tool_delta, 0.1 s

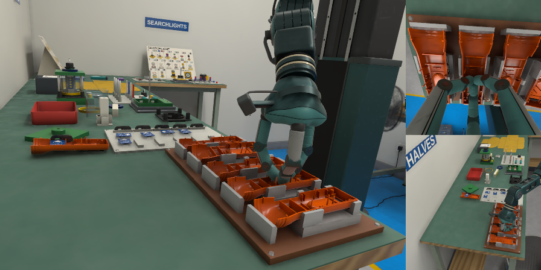R 146 182 441, 0 100 0, 4 0 100, 0, tips 0 -7 151, 7 4 151, -8 4 151. Base. Camera 225, 2 27 96, 100 -8 0

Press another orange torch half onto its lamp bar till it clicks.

R500500509500500500500t500504498i495497497m504498498
